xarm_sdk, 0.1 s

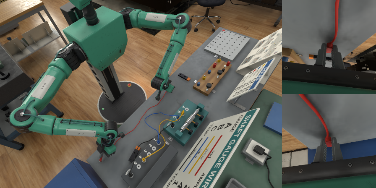R 543 -488 844, 1 -60 -80, 100 -1 2, 13. L 546 136 843, 1 60 -80, -100 0 0, 13. Base. Camera 903 -407 1726, -45 34 -82, 73 67 -11
right.set_servo_cartesian([543.2, -488.2, 843.6, 178.3, 37.0, 88.3])
right.set_gripper_position(101)
left.set_servo_cartesian([546.0, 135.7, 843.5, -179.7, 37.2, -90.0])
left.set_gripper_position(100)
base.move(0.0, 0.0, 0.0)

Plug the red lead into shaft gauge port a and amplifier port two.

right.set_servo_cartesian([541.4, -481.6, 875.5, 174.8, 33.5, 83.3])
right.set_gripper_position(3)
left.set_servo_cartesian([544.6, 133.4, 876.0, -176.0, 33.9, -84.9])
left.set_gripper_position(0)
base.move(0.1, 0.0, 0.0)
